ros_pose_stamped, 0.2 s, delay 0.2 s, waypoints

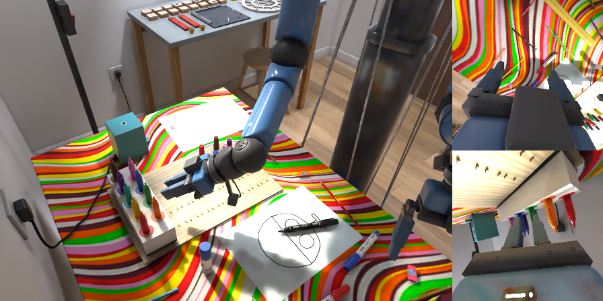R 588 -237 107, 50 -67 -54, 83 54 10, 23. L 507 282 249, 34 9 -94, 26 -97 0, 94. Base. Camera 905 205 711, -57 -47 -67, -64 77 0
right_pose: {position: {x: 0.5884, y: -0.2367, z: 0.1065}, orientation: {x: 0.439, y: 0.760, z: -0.190, w: 0.439}}
right_gripper: {position: 0.0235}
left_pose: {position: {x: 0.5072, y: 0.2816, z: 0.2491}, orientation: {x: -0.976, y: -0.130, z: -0.175, w: 0.022}}
left_gripper: {position: 0.0940}
base: {forward: 0.0000, left: 0.0000, turn_left: 0.000}

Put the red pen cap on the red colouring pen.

right_pose: {position: {x: 0.5514, y: -0.2548, z: 0.1065}, orientation: {x: 0.562, y: 0.725, z: -0.161, w: 0.365}}
left_pose: {position: {x: 0.5072, y: 0.2813, z: 0.2502}, orientation: {x: -0.976, y: -0.130, z: -0.175, w: 0.023}}
base: {forward: -0.0005, left: 0.0001, turn_left: 0.000}
